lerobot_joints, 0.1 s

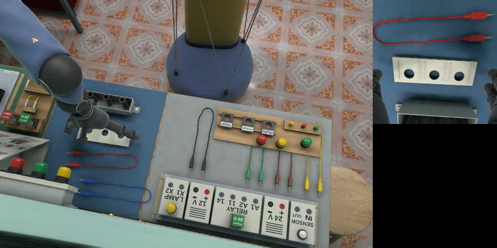R joints 111 50 -118 108 -75 9 -120, 727 -347 34, 0 0 -100, -7 -100 0, 152, tips 0 -110 165, 15 108 167, -15 108 167. Torso joints 572. Base. Camera 1008 -27 949, -34 -5 -94, -9 100 -2
{"j1.pos": 111.1, "j2.pos": 49.9, "j3.pos": -118.2, "j4.pos": 108.2, "j5.pos": -75.0, "j6.pos": 8.7, "j7.pos": -119.6, "grip.pos": 100, "thumb_x.pos": 0.0, "thumb_y.pos": -109.8, "thumb_z.pos": 165.4, "index_x.pos": 15.2, "index_y.pos": 108.0, "index_z.pos": 166.7, "middle_x.pos": -15.2, "middle_y.pos": 108.0, "middle_z.pos": 166.7, "t1.pos": 572.3, "forward.pos": 0.0, "left.pos": 0.0, "turn_left.pos": 0.0}

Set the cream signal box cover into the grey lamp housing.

{"j1.pos": 110.2, "j2.pos": 49.5, "j3.pos": -118.3, "j4.pos": 108.0, "j5.pos": -74.4, "j6.pos": 8.1, "j7.pos": -119.9, "grip.pos": 100, "thumb_x.pos": 0.0, "thumb_y.pos": -109.8, "thumb_z.pos": 165.4, "index_x.pos": 15.2, "index_y.pos": 108.0, "index_z.pos": 166.1, "middle_x.pos": -15.2, "middle_y.pos": 108.0, "middle_z.pos": 166.1, "t1.pos": 572.3, "forward.pos": 0.0, "left.pos": -0.1, "turn_left.pos": 0.0}
